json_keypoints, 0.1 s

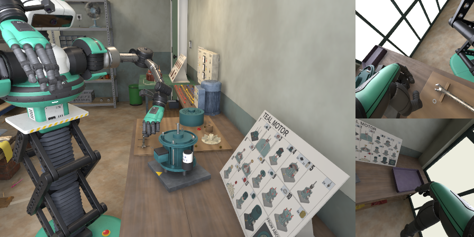R 461 -212 424, 0 0 -100, 100 0 0, 96, tips 15 -12 123, 21 106 124, 4 106 125, -13 107 122, -28 104 102. L 356 248 87, -1 0 -100, -25 97 0, 10, tips 17 -29 106, 18 -65 107, 6 -43 74, -11 -40 66, -21 -39 60. Base. Camera 1041 -469 539, -56 75 -35, 80 60 0
{"right": {"points": [461.3, -212.3, 544.1, 403.1, -212.2, 424.3, 519.1, -212.3, 424.0], "thumb": [15.0, -12.0, 123.1], "index": [21.1, 105.6, 124.2], "middle": [4.0, 106.3, 125.3], "ring": [-12.5, 106.7, 121.6], "little": [-28.1, 104.4, 102.2]}, "left": {"points": [356.7, 248.4, 207.4, 352.2, 262.3, 87.4, 359.5, 233.5, 87.5], "thumb": [17.4, -29.2, 106.2], "index": [17.6, -64.6, 107.4], "middle": [6.2, -43.3, 74.2], "ring": [-10.5, -40.1, 66.1], "little": [-21.1, -38.9, 59.6]}, "base": [0.0, 0.0, 0.000]}

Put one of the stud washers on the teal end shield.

{"left": {"points": [344.6, 265.6, 187.1, 339.8, 279.9, 67.1, 347.6, 250.3, 67.2], "thumb": [17.4, -28.6, 106.5], "index": [17.0, -65.3, 107.5], "middle": [6.1, -43.3, 74.6], "ring": [-9.5, -40.1, 66.1], "little": [-20.6, -38.9, 59.7]}}
